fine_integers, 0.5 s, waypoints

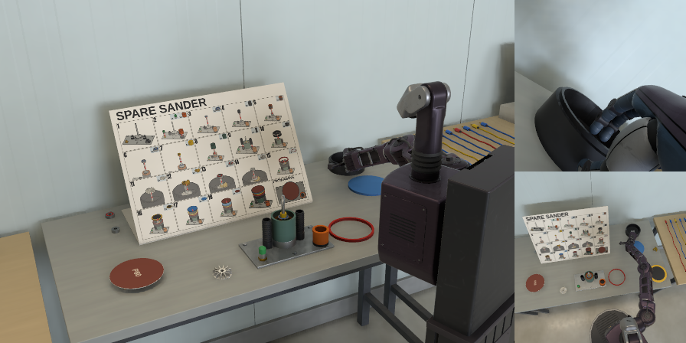R 666 -531 39, 34 -41 -85, 55 -65 53, 27, tips 13 20 104, 20 59 105, 6 60 105, -9 34 55, -18 33 50. Base. Camera -564 1095 952, 66 -63 -42, -70 -71 -4
66581,-53070,3912,24454,8962,2550,2691,1302,2005,10411,1958,5908,10504,561,6005,10480,-864,3432,5502,-1767,3311,4995,0,0,0

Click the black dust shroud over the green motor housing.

66599,-53113,2716,24459,8963,2553,3124,1278,1724,10433,1974,6163,10519,573,6100,10495,-871,3421,5440,-1737,3313,5013,11,-15,0
